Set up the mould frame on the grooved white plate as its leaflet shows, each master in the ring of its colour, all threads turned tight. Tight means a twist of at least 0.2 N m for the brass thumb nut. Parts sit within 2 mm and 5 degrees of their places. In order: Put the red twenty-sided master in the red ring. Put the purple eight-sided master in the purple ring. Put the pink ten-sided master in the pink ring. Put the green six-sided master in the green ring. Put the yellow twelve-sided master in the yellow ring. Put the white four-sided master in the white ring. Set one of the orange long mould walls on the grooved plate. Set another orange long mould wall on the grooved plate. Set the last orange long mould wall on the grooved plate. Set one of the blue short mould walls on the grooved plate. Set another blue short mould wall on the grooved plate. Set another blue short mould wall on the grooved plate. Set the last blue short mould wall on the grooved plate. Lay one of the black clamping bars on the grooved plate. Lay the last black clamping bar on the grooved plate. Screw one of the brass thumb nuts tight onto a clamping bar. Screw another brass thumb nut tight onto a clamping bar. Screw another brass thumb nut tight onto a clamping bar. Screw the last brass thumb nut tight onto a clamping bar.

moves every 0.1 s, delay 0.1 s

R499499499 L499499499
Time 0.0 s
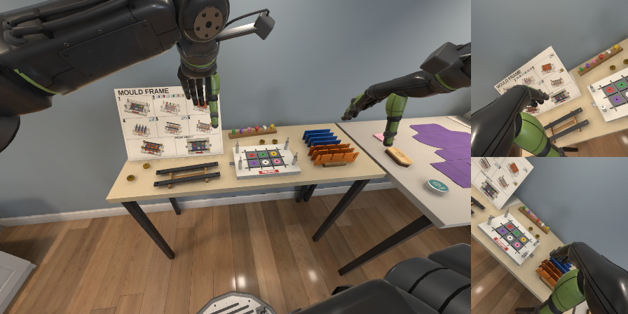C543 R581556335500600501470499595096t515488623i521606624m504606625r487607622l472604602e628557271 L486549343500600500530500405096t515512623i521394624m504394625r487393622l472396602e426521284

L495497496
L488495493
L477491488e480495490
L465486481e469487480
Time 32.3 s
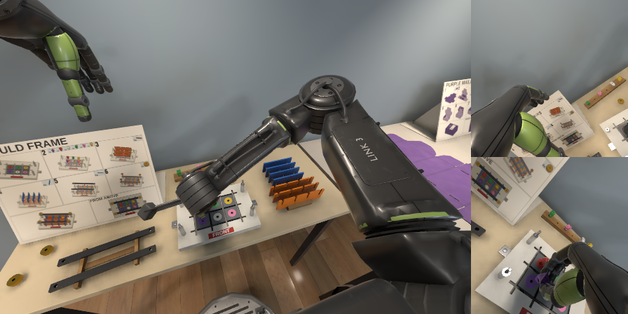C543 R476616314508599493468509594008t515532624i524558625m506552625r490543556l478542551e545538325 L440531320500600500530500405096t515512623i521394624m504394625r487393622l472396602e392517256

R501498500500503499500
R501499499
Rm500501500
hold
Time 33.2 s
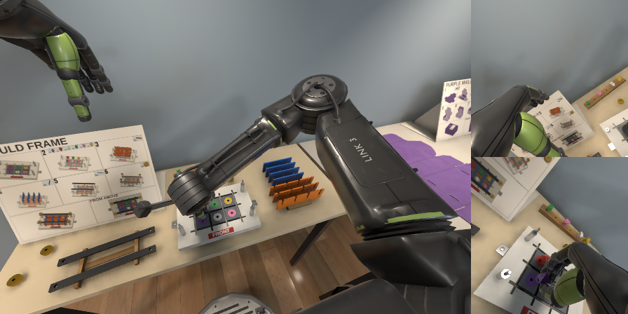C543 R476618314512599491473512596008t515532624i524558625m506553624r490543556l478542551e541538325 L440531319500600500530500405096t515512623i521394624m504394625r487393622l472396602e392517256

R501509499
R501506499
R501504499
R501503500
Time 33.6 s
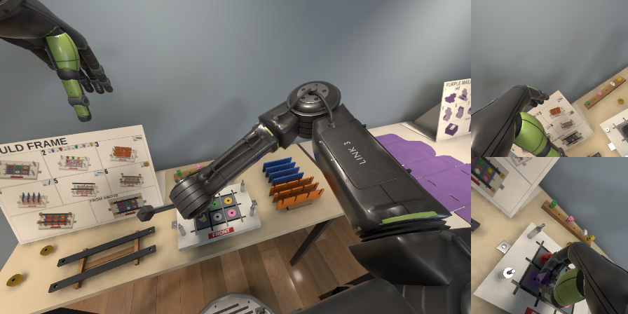C543 R476622314513599491473513596008t515532624i524558625m506553624r490543556l478542551e540541325 L440531319500600500530500405096t515512623i521394624m504394625r487393622l472396602e392517256

R501503500
R501502499
hold
hold
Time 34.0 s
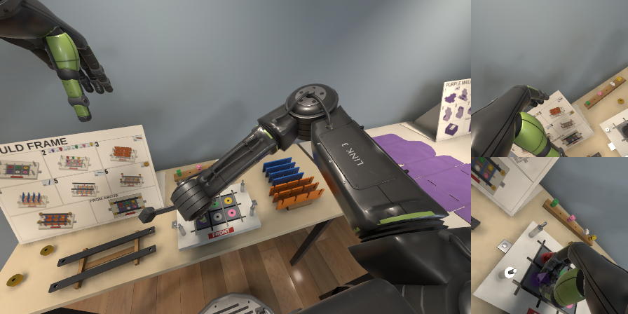C543 R476624314512599491473513596008t515532624i524558625m506553624r490543556l478542551e540542325 L440531319500600500530500405096t515512623i521394624m504394625r487393622l472396602e392517256

R501501500
R501503500
R500504499
R500503499
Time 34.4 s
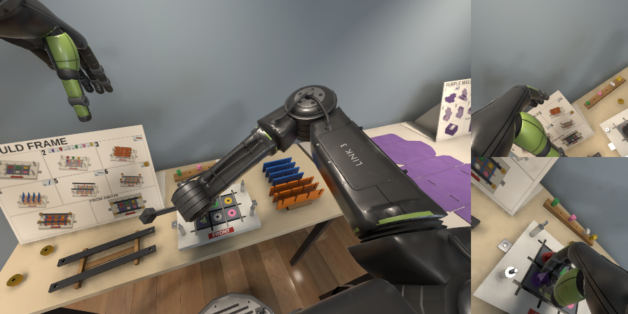C543 R476625314513599491473513596008t515532624i524558625m506553624r490543556l478542551e540543326 L440531319500600500530500405096t515512623i521394624m504394625r487393622l472396602e392517256

hold
hold
hold
Re495488497
Re489474493
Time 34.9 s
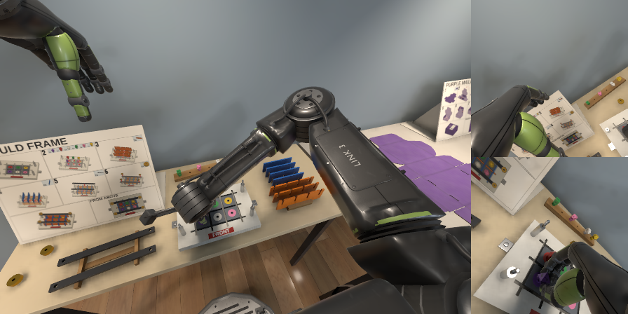C543 R476626314512599491473512596008t515532624i524558625m506553624r490543556l478542551e540543326 L440531319500600500530500405096t515512623i521394624m504394625r487393622l472396602e392517256

Re484466488
Re481464484
R501499499e479465481
Re478467479
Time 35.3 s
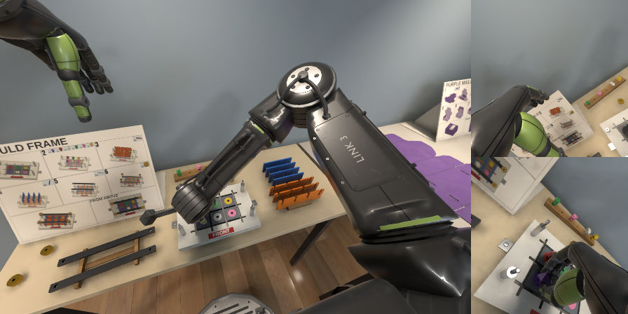C543 R476626314512599491473512596008t515532624i524558625m506553624r490543556l478542551e533530321 L440531319500600500530500405096t515512623i521394624m504394625r487393622l472396602e392517256

Re477469476
Re479475477
hold
hold
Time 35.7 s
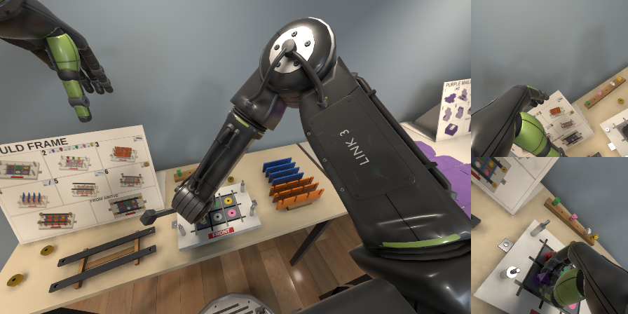C543 R476626314512599491473512596008t515532624i524558625m506553624r490543556l478542551e523517311 L440531320500600500530500405096t515512623i521394624m504394625r487393622l472396602e392517256

hold
Rt502508498i498492497
Rt501503499i499497499
Rt500499500i500501500m500501500
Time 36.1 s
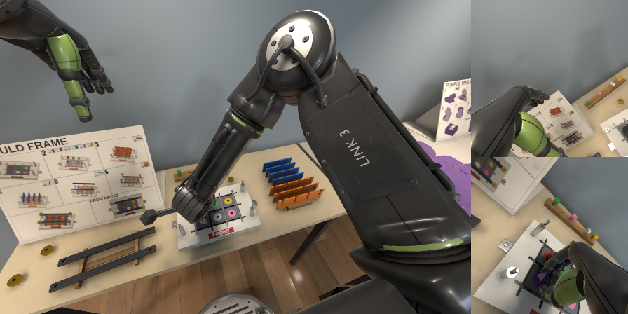C543 R476626314512599491473512596008t515532624i524558625m506553624r490543556l478542551e523516310 L441531320500600500530500405096t515512623i521394624m504394625r487393622l472396602e392517256

Rt500497500i500503500m500503500
Rt500495500i500505500m500505500
Rt500492500i500509500m500513501r500499502l500499501
Rt500496500i500506500r500498506l501498505
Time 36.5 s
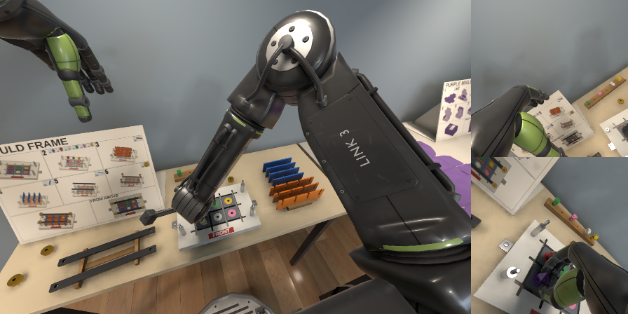C543 R476626314512599491473512596014t515529624i524561626m506556624r490543556l478542551e523517310 L440531320500600500530500405096t515512623i521394624m504394625r487393622l472396602e392517256

Rt500499500r500499504l500499504
R501498500r500499507l500499503
R501492500l500500502e506498501
R501485500t500501500r500499504e514498505
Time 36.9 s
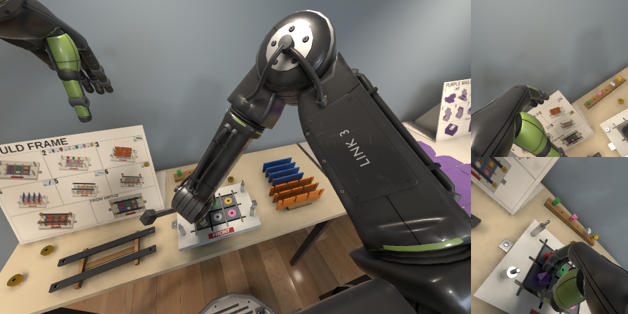C543 R476626314513599491473513596027t515525624i524567626m506567625r490541561l478540555e523516310 L440531320500600500530500405096t515512623i521394624m504394625r487393622l472396602e392517256

R500474503500497501500r500500502l500500502e526498510
R498466509500494501500e535498512
R497473516500489502500l500500502e537505514
R496486520499485503500e534514515
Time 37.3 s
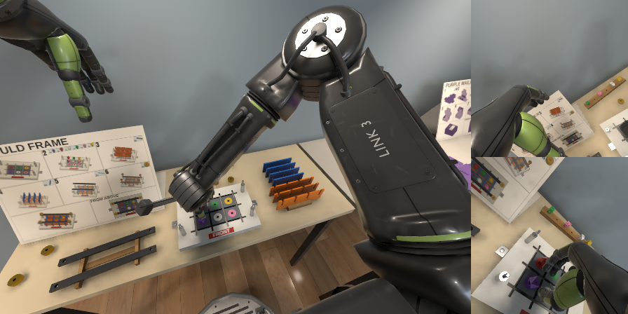C543 R475616316512599491469512594026t515526624i524567626m506567625r490540566l478540557e534515314 L441531320500600500530500405096t515512623i521394624m504394625r487393622l472396602e392517256

R497494521499483504500l501500501e533518515
R502497518500483504500e530514511
R512504509502485504500
R520513501502486505500l500499501
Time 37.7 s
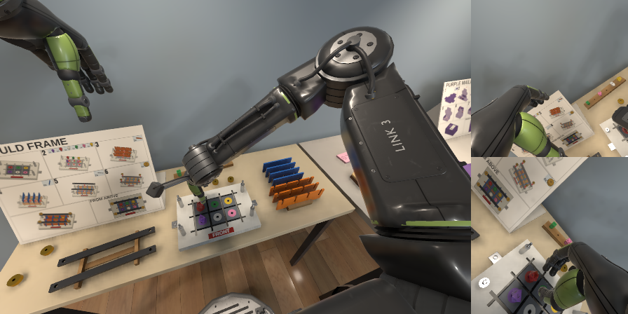C543 R474612325509599493446511584026t515526624i524567626m506567625r490540566l479540559e548521319 L440531320500600500530500405096t515512623i521394624m504394625r487393622l472396602e392517256

R513512510501485504500
R501506527501484503500e524521507
R491500539501483503500e519526508
R487498544500483502500e507520506
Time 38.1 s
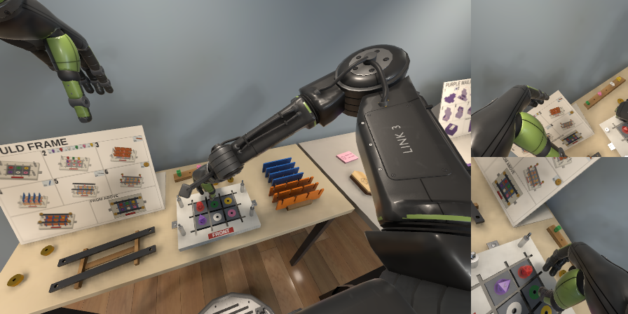C543 R478616331505600497428506569026t515526624i524567626m506567625r490540566l478539560e559528323 L440531319500600500530500405096t515512623i521394624m504394625r487393622l472396602e391517256

R486496544500483502500e495511504
R484495543501484502500e492516505
R483494543502484502500e492534509
R483494545501483501500
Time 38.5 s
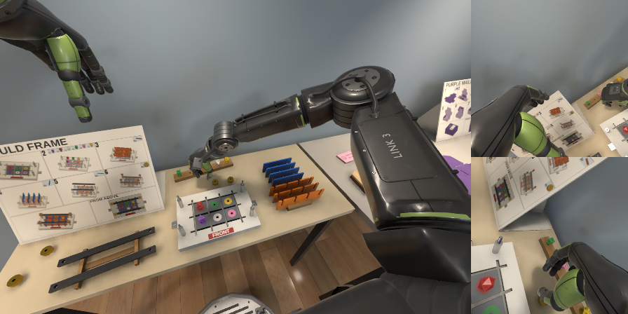C543 R472615351503600498413503549026t515526624i524567626m506567625r490540566l478539560e560535325 L440531319500600500530500405096t515512623i521394624m504394625r487393622l472396602e392517256

R485500544501484501500
R486508539502486502500
R491513525502491501500
R497514509501496501500
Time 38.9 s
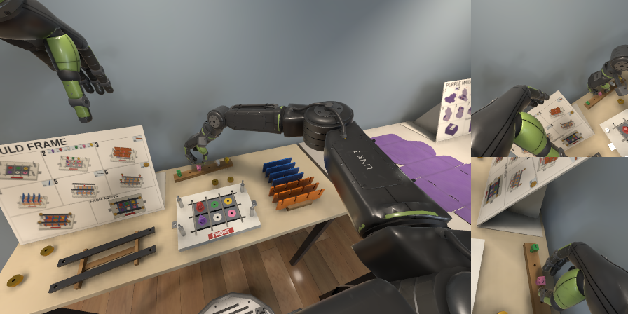C543 R464616370501600499404501528026t515526624i524567626m506567625r490540566l478539560e551553327 L441531319500600500530500405096t515512623i521394624m504394625r487393622l472396602e391517255

R500509501
hold
R501499500501500500500
hold
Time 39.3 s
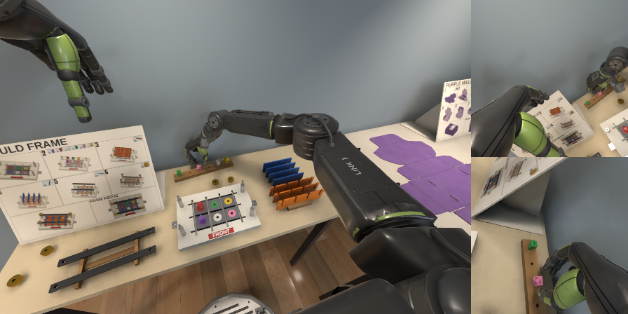C543 R463620373500600499403500524026t515526624i524567626m506567625r490540566l478539560e548558327 L441531319500600500530500405096t515512623i521394624m504394625r487393622l472396602e392517255

hold
R501499499
hold
R501501498
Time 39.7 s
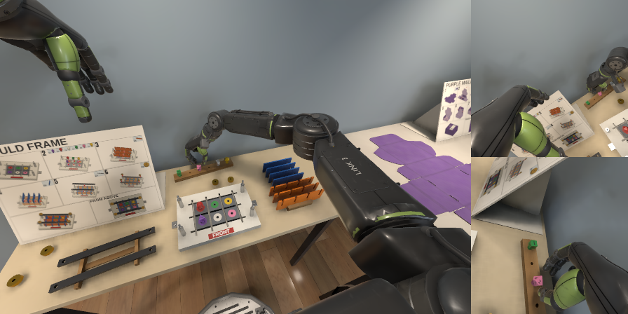C543 R463620373500600500403500524026t515526624i524567626m506567625r490540566l478539560e548558327 L441531319500600500530500405096t515512623i521394624m504394625r487393622l472396602e392517255

R501503495502501501500
R501507495
R501510498
R500511499e495506500
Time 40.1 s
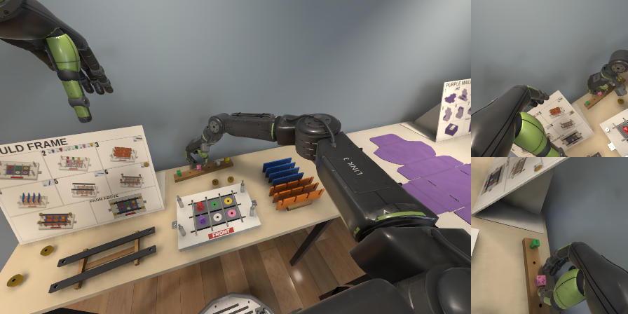C543 R463623372500600502403499525026t515526624i524567626m506567625r490540566l478539560e549558327 L441531319500600500530500405096t515512623i521394624m504394625r487393622l472396602e392517256

R500508499e496504500
R500504499e497503500
hold
hold
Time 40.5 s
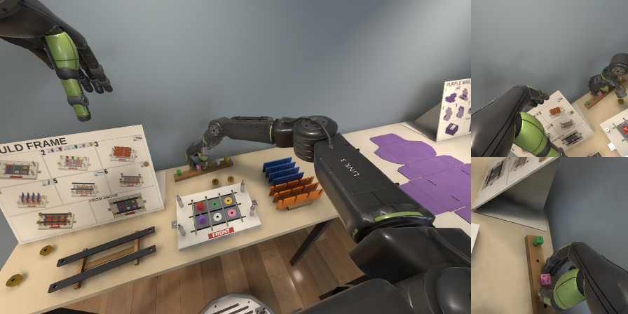C543 R463626372500600501403499525026t515526624i524567626m506567625r490540566l478539560e548560327 L441531319500600500530500405096t515512623i521394624m504394625r487393622l472396602e392517255

hold
R501499499t500502500i500497500m500497500
R501500499t500504500i500494500m500495500
Rt500504500i500494500m500495500
Rt500504500i500494500m500495500
R501499499t500504500i500494500m500495500
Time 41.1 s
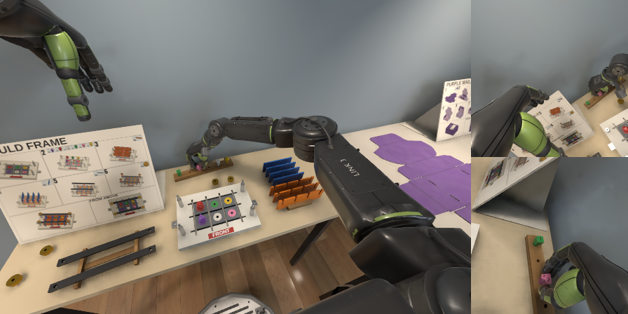C543 R463626372500600501403499525018t515529624i524562626m506563625r490540566l478539560e548560327 L441531319500600500530500405096t515512623i521394624m504394625r487393622l472396602e392517256

Ri500494500m500495500
Rt500501500i499498499m500499499
Rt501505498i499497498m500498498r500500499l501500499
Rt501510497i499496498m500496498r500500497l501500497
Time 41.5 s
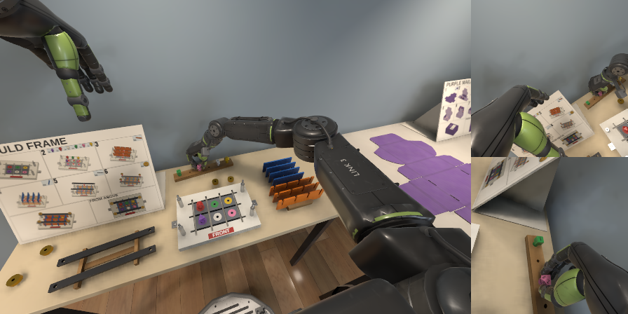C543 R463626372500600502403499525013t515530625i524558626m506559626r490540566l478539560e549560327 L441531319500600500530500405096t515512623i521394624m504394625r487393622l472396602e392517256

Rt501512496i499495498m500495498
Rt501509498m500496499r500500497l501500497
R501498499m500496498r500500497l501501497
R501494499
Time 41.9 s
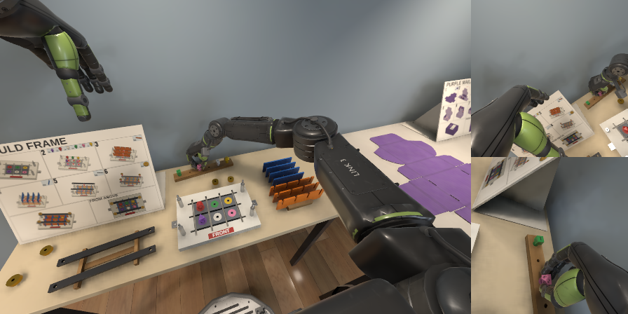C543 R463626372500600502403499525012t515532624i524558625m506559625r490540563l479539557e549560327 L441531319500600500530500405096t515512623i521394624m504394625r487393622l472396602e392517255

R501489499r500500497l500500498
R503480496500499500500i499496499l500500498
R507475491500498500500r500501497l500500498
R518483478500496500500
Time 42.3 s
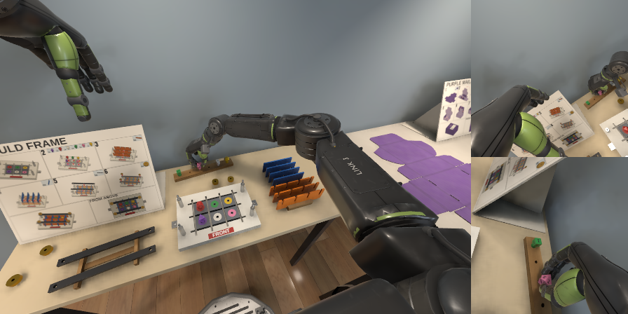C543 R464622371500600501403499525012t515532624i524558625m507559625r490540559l479539554e550557327 L441531319500600500530500405096t515512623i521394624m504394625r487393622l472396602e392517255

R530495464500494500500e540486498
R536500458499493500500i499495498r500501498l500501499e544488495
R536496458499492500500t501510497i499494498m499495498e543489492
R534487461499491499500l500501499
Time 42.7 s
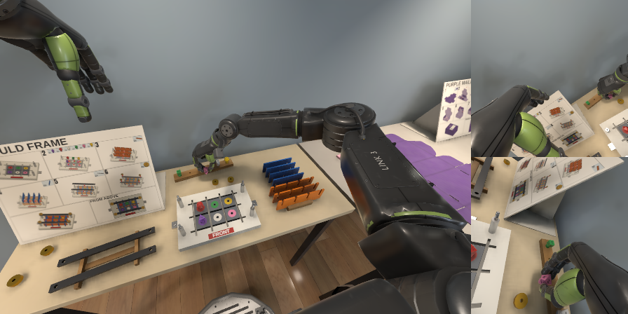C543 R475618358499600502401499517012t515532624i524558625m507559625r490541557l479540552e566551326 L441531319500600500530500405096t515512623i521394624m504394625r487393622l472396602e391517255

R529473467499491499500r499501499l500501499
R519460481499493499500
R509450494499495500500e512482493
R503446499499494500500e502481496
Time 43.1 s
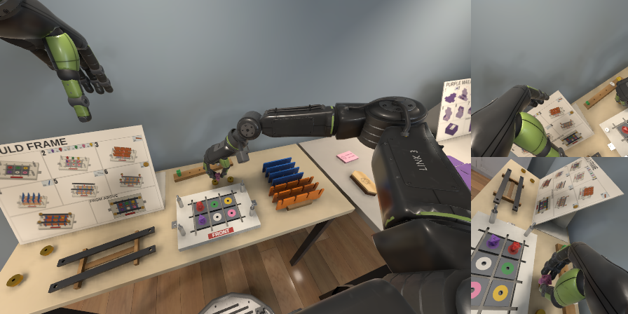C543 R487608345500600502400500505011t515532624i524558625m506559625r490542556l478541551e581545322 L440531319500600500530500405096t515512623i521394624m504394625r487393622l472396602e391517256

R502448497499491499500e499484497
R507464485499486499500e503492497
R513483473499483500500e510500496
R517502465499481500500e515507495
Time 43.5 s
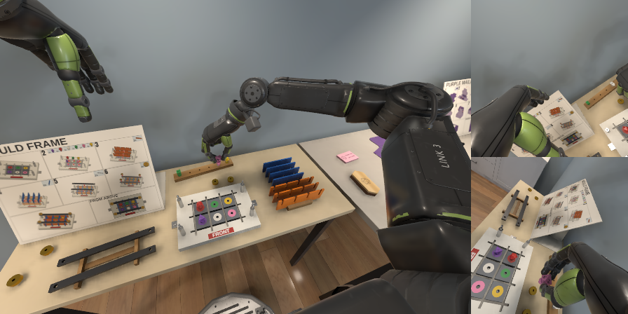C543 R489587342500600501400500490011t515532624i524558625m506559625r490542556l478541551e583539320 L440531319500600500530500405096t515512623i521394624m504394625r487393622l472396602e392517256

R519516461499481500500
R517529464500484499500
R514538469500486500500
R509545479499491500500t501508498i499496499m500496499r500501500e505521500
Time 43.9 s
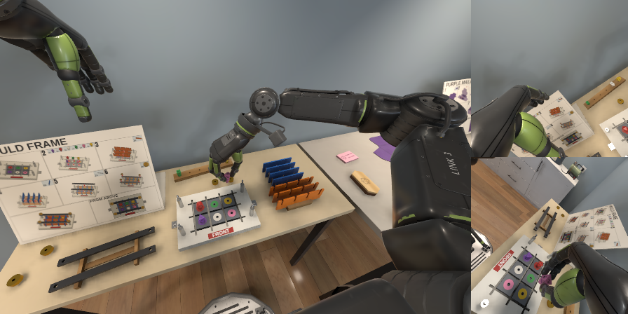C543 R496594327500600501407501464011t515532624i524558625m506559625r490542556l478541551e589544318 L440531319500600500530500405096t515512623i521394624m504394625r487393622l472396602e391517256

R505547488499495500500t501506498m500497499e502518501
R502537494
R501523498
R500510499
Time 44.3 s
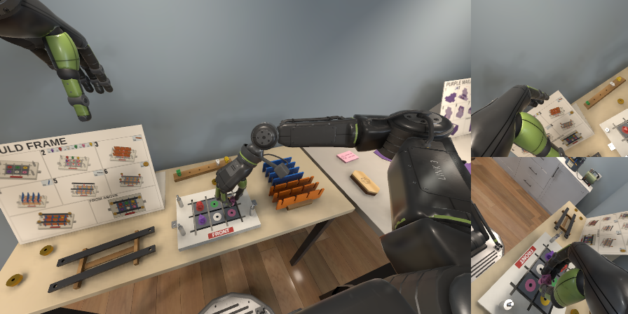C543 R499612320500600500411500455012t515532624i524558626m506559625r490543556l478541551e591552318 L440531320500600500530500405096t515512623i521394624m504394625r487393622l472396602e391517256

hold
R500499499
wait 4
R499499499
hold
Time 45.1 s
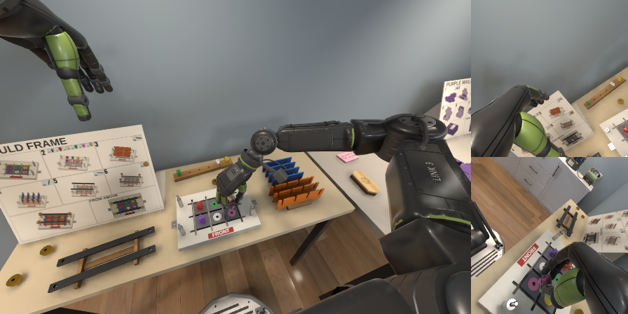C543 R499615321500600500410500455012t515532624i524558626m506559625r490543556l478541551e591553318 L440531320500600500530500405096t515512623i521394624m504394625r487393622l472396602e391517256

hold
hold
R499503499501500500500
R498508498
R499511498
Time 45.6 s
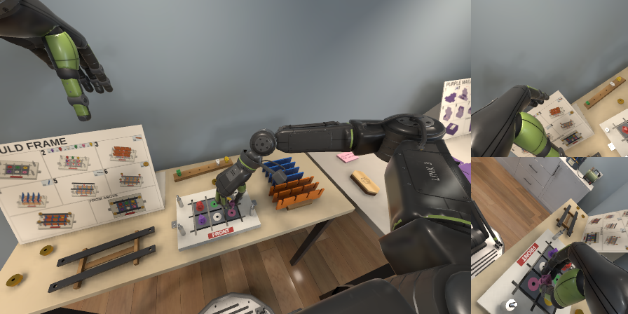C543 R499617321500600501410501455012t515532624i524558626m506559625r490543556l478541551e590553318 L440531320500600500530500405096t515512623i521394624m504394625r487393622l472396602e391517256

R500511499
R500509499
R500506499
R500504499
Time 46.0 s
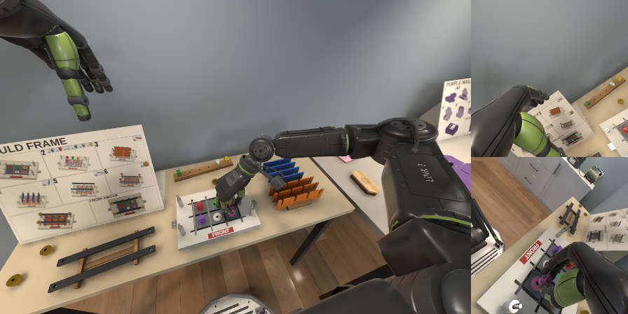C543 R498621320500600501410501455012t515532624i524558626m506559625r490543556l478541551e590556319 L440531320500600500530500405096t515512623i521394624m504394625r487393622l472396602e391517256

R500503499
R500503499
hold
R501500500
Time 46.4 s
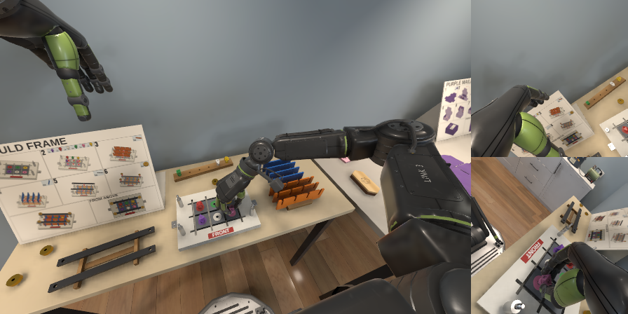C543 R498623320500600501410501455012t515532624i524558626m506559625r490543556l478541551e589557319 L440531319500600500530500405096t515512623i521394624m504394625r487393622l472396602e391517256

hold
R500499499
hold
hold
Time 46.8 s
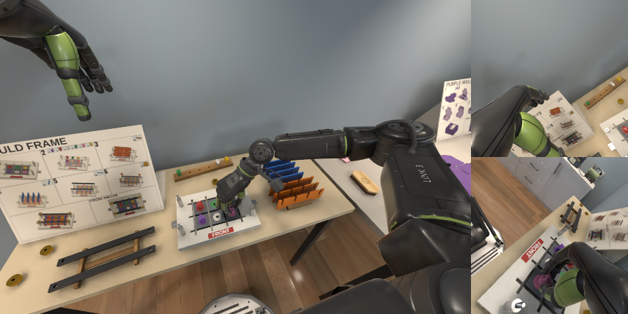C543 R498623321500600501410501456012t515532624i524558626m506559625r490543556l478541551e589557319 L440531320500600500530500405096t515512623i521394624m504394625r487393622l472396602e391517256

R500501499
R500503499
R500504499
R500503499501501500500
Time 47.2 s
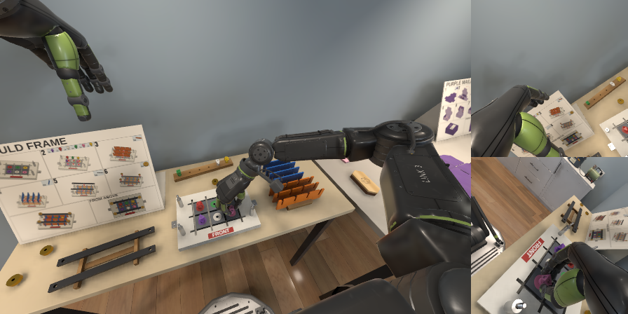C543 R498624321500600501410501455012t515532624i524558626m506559625r490543556l478541551e589557319 L440531320500600500530500405096t515512623i521394624m504394625r487393622l472396602e391517256

R501502499t500507499l500500501
hold
hold
Rt500508498
Rt500506498
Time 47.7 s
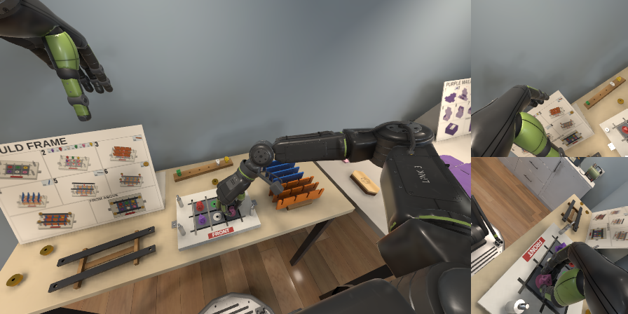C543 R499625321500600502410501456012t514532624i524558626m506559625r490543556l478541551e590558319 L440531320500600500530500405096t515512623i521394624m504394625r487393622l472396602e391517256

Rt500502500i500499500m500499500
Rt500499500i500501500m500501500
Rt500497500i500503500m500503500
Rt500495500i500505500m500505500
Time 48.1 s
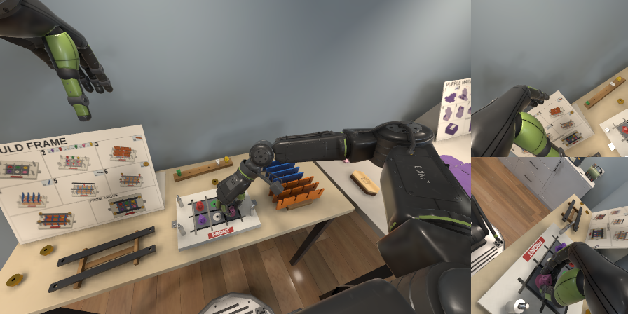C543 R499625321500600502410501456013t514531624i524559626m506560625r490543556l478541551e590558319 L440531320500600500530500405096t515512623i521394624m504394625r487393622l472396602e391517256

Rt501493500i500509500m500507500r500498503l500500501
Rt501497500i500506500r500499503l501498505
Rr500498507l501499504
R499497499r500500504
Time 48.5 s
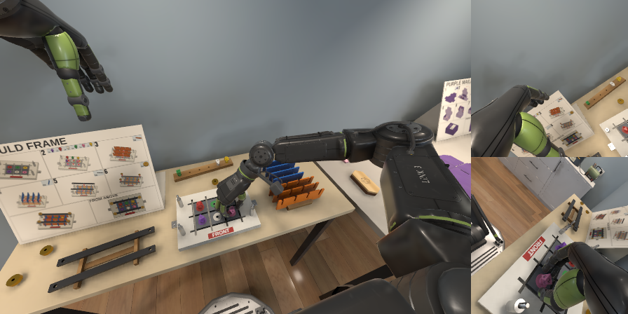C543 R499625321500600502410501456027t515525624i524567626m506567625r490542558l478541553e590558319 L440531320500600500530500405096t515512623i521394624m504394625r487393622l472396602e391517256

R499490499r500500504l501499503
R499482500r500500502e501491500
R495474504500504500500r500500502l501499503e499485501 Le499500500
R489471508500509500500r500500502l500500502e495483502
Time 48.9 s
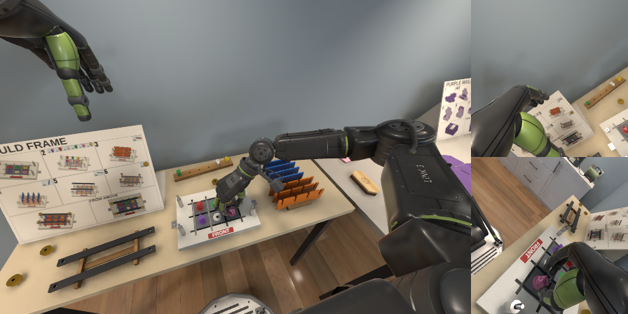C543 R498622321500600502410501456027t515526624i524567626m506568625r490541564l479539558e590556319 L440531319500600500530500405096t515512623i521394624m504394625r487393622l472396602e391517256

R484481511499514500500r500499501e491487504
R480492515500517500500r500499501
R478498516500519500500
R478498517500519500500
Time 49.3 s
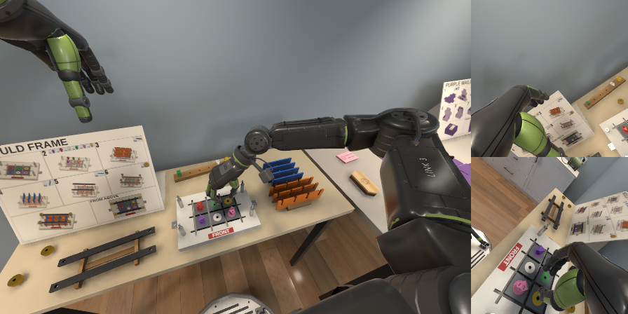C543 R492614326500600501403501474027t515526624i524567626m506568625r490540566l479539559e586551320 L440531320500600500530500404096t515512623i521394624m504394625r487393622l472396602e391517256

R478498516500518500500
R478498516501519500500
R479498516501519500500e479486505
R479498516500519501500
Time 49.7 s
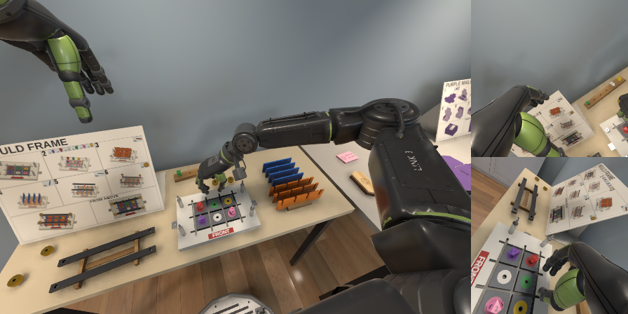C543 R482614333501600500400501503027t515526624i524567626m506568625r490540566l479539559e577547323 L440532319500600500530500405096t515512623i521394624m504394625r487393622l472396602e391517256

R479498516500519501500
R479498516501518500500
R478498516501518500500
R478498516500519500500
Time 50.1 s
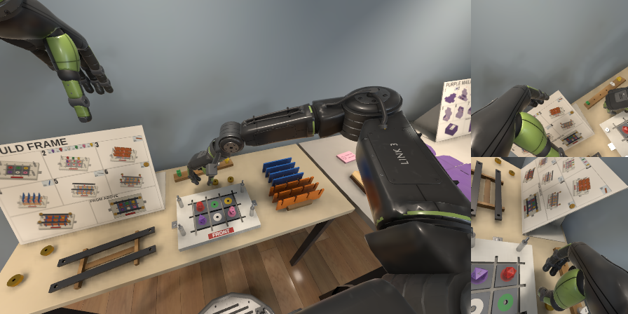C543 R472613341501600500405501531027t515526624i524567626m506568625r490540566l479539559e567542325 L440531319500600500530500405096t515512623i521394624m504394625r487393622l472396602e391517256

R479498515500519500500
R479498515501519500500e471497501
R479498516501519501500e470497500
R479498516501519501500
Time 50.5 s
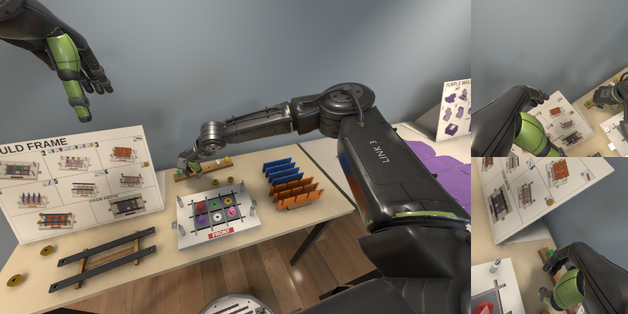C543 R463613348501600499418501557027t515526624i524567626m506568625r490540566l479539559e555541326 L441531319500600500530500405096t515512623i521394624m504394625r487393622l472396602e392517256

R479498516500519500500
R479498516500518500500
R479498516501518500500
R479499516501518500500
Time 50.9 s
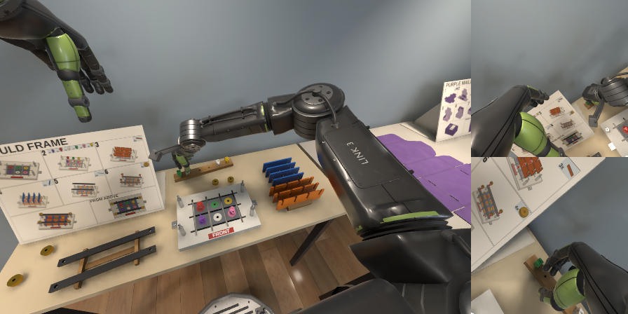C543 R453612356500600499437501578027t515526624i524567626m506568625r490540566l479539559e541542325 L441531319500600500530500405096t515512623i521394624m504394625r487393622l472396602e392517256

R480504515500518500500
R483510513500516500500
R490514508501510500500e477511493
R498516502e490509497
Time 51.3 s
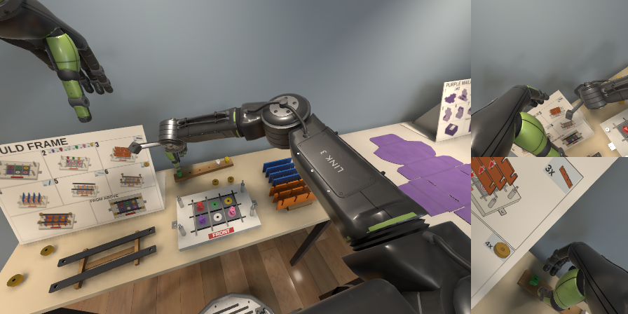C543 R444615363500600498460502592027t515526624i524567626m506568625r490540566l479539559e527547322 L441531319500600500530500405096t515512623i521394624m504394625r487393622l472396602e392517256

R501510499e497505499
hold
hold
hold
